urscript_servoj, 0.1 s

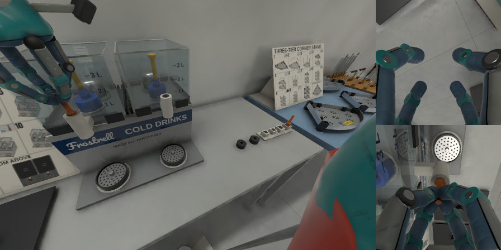R joints 87 22 -73 90 84 -91 -37, 426 -1 1011, 6 -2 -100, -53 85 -5, 3, tips 0 -8 123, 9 0 123, 0 9 124, -8 0 123. L joints 93 105 -122 135 -99 56 -44, 272 428 943, 1 0 -100, 0 -100 0, 45, tips 0 30 123, 29 0 123, 0 -29 123, -29 0 123. Torso joints 503. Base. Head -38 40. Camera 143 -52 1106, 60 -47 -64, -62 -79 0
servoj([1.5140, 0.3908, -1.2685, 1.5771, 1.4720, -1.5823, -0.6526]) # right
rq_move(249) # right
set_thumb([0.000, -0.008, 0.123]) # right
set_index([0.009, 0.000, 0.123]) # right
set_middle([0.000, 0.009, 0.124]) # right
set_ring([-0.008, 0.000, 0.123]) # right
servoj([1.6253, 1.8297, -2.1300, 2.3527, -1.7354, 0.9821, -0.7732]) # left
rq_move(164) # left
set_thumb([0.000, 0.030, 0.123]) # left
set_index([0.029, 0.000, 0.123]) # left
set_middle([0.000, -0.029, 0.123]) # left
set_ring([-0.029, 0.000, 0.123]) # left
set_torso([0.503])
set_base([0.000, 0.000, 0.0000])
set_head([-0.6646, 0.6968])

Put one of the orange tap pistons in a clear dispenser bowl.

servoj([1.5053, 0.3889, -1.2746, 1.5791, 1.4635, -1.5754, -0.6506]) # right
rq_move(255) # right
set_thumb([0.000, 0.002, 0.118]) # right
set_index([-0.004, 0.000, 0.115]) # right
set_middle([0.000, -0.005, 0.116]) # right
set_ring([0.005, 0.000, 0.116]) # right
rq_move(162) # left
set_index([0.030, 0.000, 0.123]) # left
set_middle([0.000, -0.030, 0.123]) # left
set_ring([-0.030, 0.000, 0.123]) # left
set_base([0.000, 0.000, -0.0001])
